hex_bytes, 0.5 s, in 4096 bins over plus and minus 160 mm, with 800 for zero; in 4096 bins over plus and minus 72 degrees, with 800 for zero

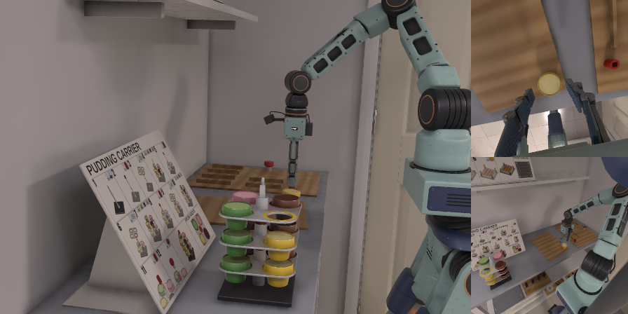R 181 381 1581, 0 100 1, 14 -1 99, 67. Base. Camera 474, 1 20 98, 100 -3 0

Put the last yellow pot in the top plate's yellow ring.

81480397A80080080083F800800800
